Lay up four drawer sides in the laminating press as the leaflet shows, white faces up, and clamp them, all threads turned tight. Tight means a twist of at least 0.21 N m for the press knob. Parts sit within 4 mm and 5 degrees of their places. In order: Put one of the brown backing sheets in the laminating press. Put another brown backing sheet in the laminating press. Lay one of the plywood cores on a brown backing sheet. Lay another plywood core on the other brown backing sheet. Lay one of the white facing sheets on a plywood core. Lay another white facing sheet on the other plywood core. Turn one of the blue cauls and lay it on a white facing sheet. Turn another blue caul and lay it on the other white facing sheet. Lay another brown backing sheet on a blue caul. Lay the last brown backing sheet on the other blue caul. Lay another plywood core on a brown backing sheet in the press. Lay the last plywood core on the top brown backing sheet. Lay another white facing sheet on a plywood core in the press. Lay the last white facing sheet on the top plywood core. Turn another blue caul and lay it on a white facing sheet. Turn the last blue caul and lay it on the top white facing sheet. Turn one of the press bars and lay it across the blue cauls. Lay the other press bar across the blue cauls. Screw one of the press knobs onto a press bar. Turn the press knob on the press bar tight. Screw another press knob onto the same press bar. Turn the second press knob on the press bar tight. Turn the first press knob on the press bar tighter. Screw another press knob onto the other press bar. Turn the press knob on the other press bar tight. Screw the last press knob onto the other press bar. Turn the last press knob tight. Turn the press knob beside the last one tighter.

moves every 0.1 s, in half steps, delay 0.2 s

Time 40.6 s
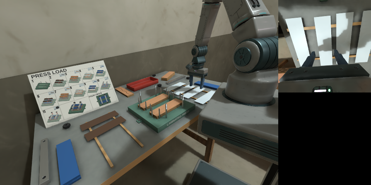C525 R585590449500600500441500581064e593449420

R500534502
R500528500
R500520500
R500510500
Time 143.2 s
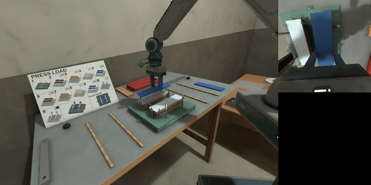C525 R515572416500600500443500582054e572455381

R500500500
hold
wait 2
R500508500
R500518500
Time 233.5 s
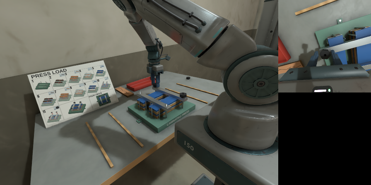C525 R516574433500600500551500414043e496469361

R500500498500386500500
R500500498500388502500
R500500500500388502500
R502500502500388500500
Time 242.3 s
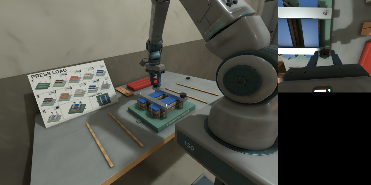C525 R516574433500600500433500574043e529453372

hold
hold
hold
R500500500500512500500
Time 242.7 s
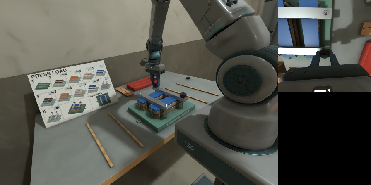C525 R516574433500600500433500574030e529453372

R500500500500550500500
R500500500500590498500
R500500500500610498500
R498500500500612498500
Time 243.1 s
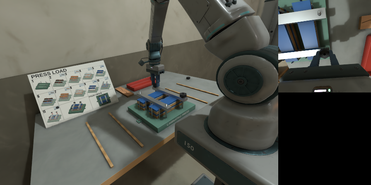C525 R516574433500600500451500587030e528453372

R498500500500612498500e454514485
R498500500500612498500
R498500502500614498500
R498500502500614498500
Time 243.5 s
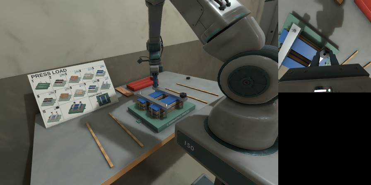C525 R516574433499600500529500596030e520455369

R500500502498612498500
R500500502498612498500
R501498504498614498500e454528487
R501498504500614498500
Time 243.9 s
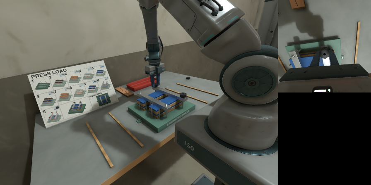C525 R516574433500600500589500546030e512458366

R501498504500614498500
R501498504500612498500
R501498504500612498500
R503498503500614498500e457536489
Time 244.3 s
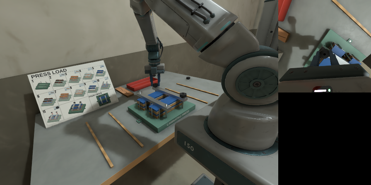C525 R516574432500600500594500467030e504463363

R503498503500614498500
R503498503500614498500
R503498503500612498500
R503498503500612498500
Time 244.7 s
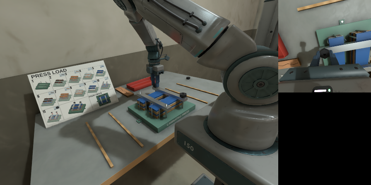C525 R516574433499600500542500409030e496470361

R505498503500614498500e466542493
R504498501498614498500
R504498501498614498500
R504498501498614498500e472540496
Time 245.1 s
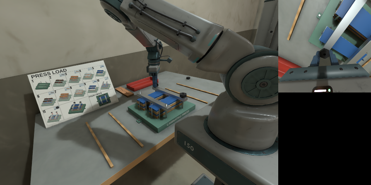C525 R516574433499600500463500407030e489477359

R504498501498614498500
R504498501498602498500
R502498502498564498500
hold
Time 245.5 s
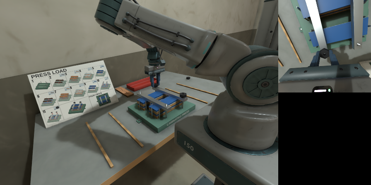C525 R516574433500600500407500462030e483484357

hold
R502496502500500500513
hold
hold
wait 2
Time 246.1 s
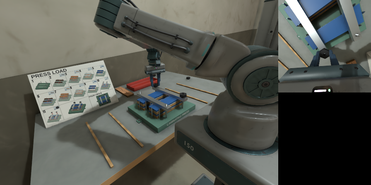C525 R516574433500600500402500480030e482486357

hold
R502498500
R500502498498472500500
R500502498498428500500e511484504
R500500500500396500500
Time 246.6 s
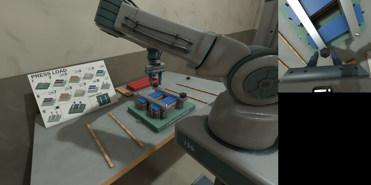C525 R516573433500600500402500480043e482486357

R502500500500388500500
R502500500500388500500e524466505
R500500500500388500500
R498500498500386500500
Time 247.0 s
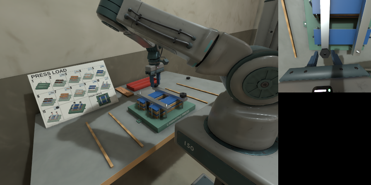C525 R516574433500600500432500427043e486481358

R500498498500386500500e528466508
R502498500500388500500
R500500500500388500500
R500500500500388502500
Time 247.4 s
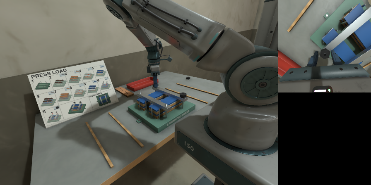C525 R516574433500600500506500400043e491474360

R500498500498386500500
R500498500498386500500e533474511
R500500500500388500500
R500500498500388500500
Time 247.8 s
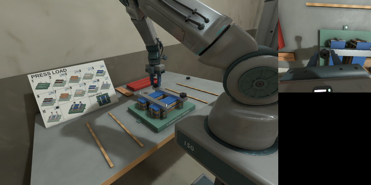C525 R516574433500600500576500435043e499467362

R502498500500388500500
R500500500500388502500
R500500500500388502500
R500500500500386500500
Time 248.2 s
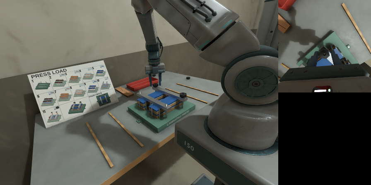C525 R516573433500600500599500510043e506461364

R500498500500386500500e533486511
R500500498500388500500
R500500498500388500500
R500500500500388500500
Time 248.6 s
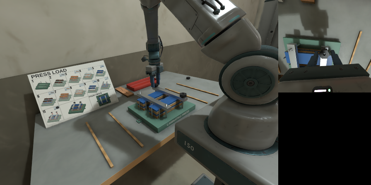C525 R516574433500600500561500579043e515457367

R500498502500388502500
R500500500498388500500
R500500498500388500500
R500500500500416500500
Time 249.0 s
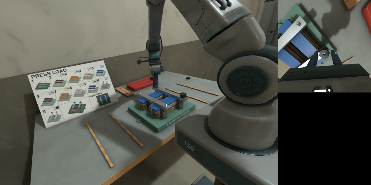C525 R516574433500600500486500599043e523454370

R500500500500458502500
hold
R500500498500500500500
hold
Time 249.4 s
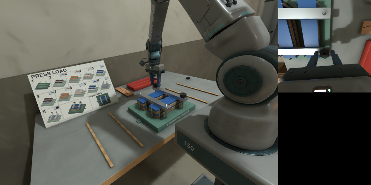C525 R516574433500600500434500575043e528453372

R500500500500502500473
hold
R500500500500500500500
hold
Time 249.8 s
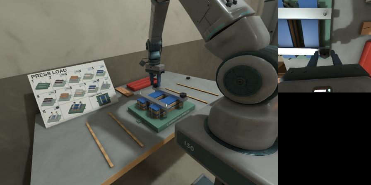C525 R516574433500600500434500575031e528453372

hold
R500500500500528500500
R500500500500572500500
R500500500500602500500
R500500500500612498500e456510485
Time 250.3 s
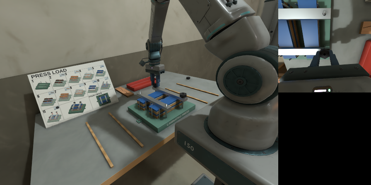C525 R516574433500600500438500579030e528453372

R500500500500612498500
R500500502500612498500
R500498502500612498500
R500498502500612498500
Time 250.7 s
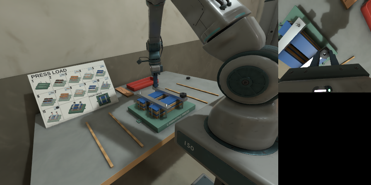C525 R516574433499600500510500600030e520455369

R500498502500612498500
R500498502500612498500e452524486
R500498502498614498500
R500498502498614498500
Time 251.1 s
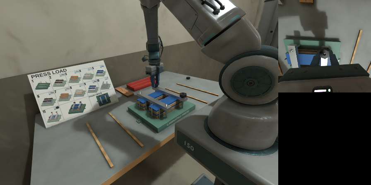C525 R516574433499600500578500562030e513458366

R500498502500612498500
R500498502500612498500
R502498502500612498500e459532488
R502498502500612498500
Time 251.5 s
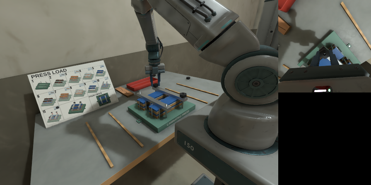C525 R516574433500600500599500487030e504463363

R502498502500612498500
R502498502500614498500
R502498502500614498500e461540490
R502498502500612498500
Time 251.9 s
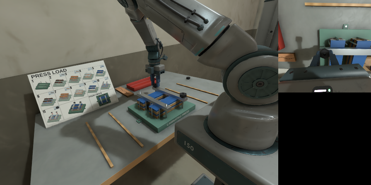C525 R516574433500600500559500419030e496469361

R502498502500612498500
R502498502500612498500
R502498502500614498500e470540494
R502496502500614498500
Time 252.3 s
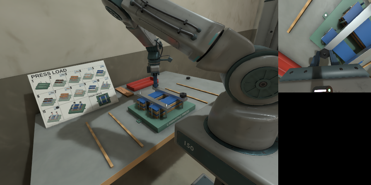C525 R516574433500600500483500401030e489476359

R502496502498612498500
R502496502498612500500e479538498
R502496502500584500500
R502496502500542500500
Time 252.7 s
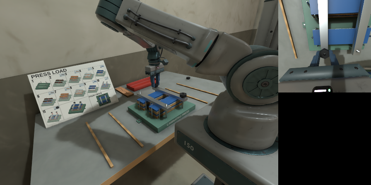C525 R516574433500600500417500444030e484483358

hold
hold
R502496502500500500513
hold
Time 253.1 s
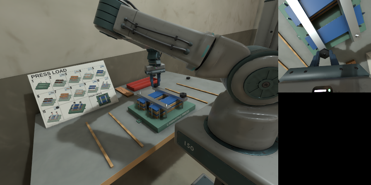C525 R516574433500600500402500479030e482487357

hold
hold
R500502500
R500502500500472500500
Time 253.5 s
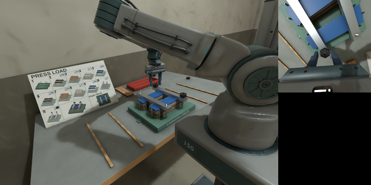C525 R516573433500600500402500480043e482487357

R500500500500428500500
R500500500500398500500e517470504
R500498500500388500500
R500500498500386500500
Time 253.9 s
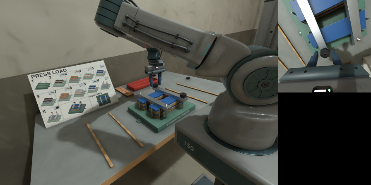C525 R516574433500600500409500458043e483485358

R502500500500386500500
R502500500500388500500e526470507
R500498500500388500500
R498498498500386500500
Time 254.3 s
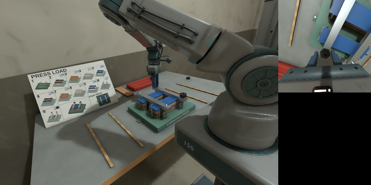C525 R516574433500600500467500406043e488477359

R500498500500386500500
R502500500500388500500
R500500500500388500500e531472510
R500500500500388500500
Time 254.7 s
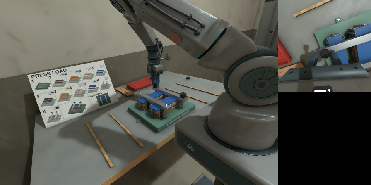C525 R516574433500600500546500411043e495471360

R500500498500388500500
R500500500498388500500
R500498500498386500500
R500498500500386500500
